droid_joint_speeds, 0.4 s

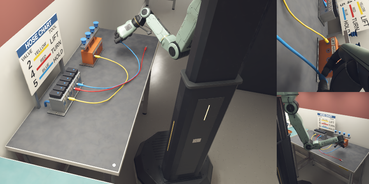R joints -21 12 94 47 -84 -109, 527 336 83, 43 35 -83, -55 84 7, 2, tips 21 41 129, 24 69 131, 8 54 75, -13 51 67. Torso joints 744. Base. Camera -889 510 976, 71 -16 -69, -18 -98 5

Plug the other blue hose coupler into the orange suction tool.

[-0.13, 0.25, -0.36, 0.26, -0.55, -0.51, 1.00, 0.000, 0.000, 0.000, 0.000, 0.000, 0.000, 0.000, 0.000, 0.000, 0.000, 0.000, 0.000, 0.000, 0.000, 0.000, 0.000]
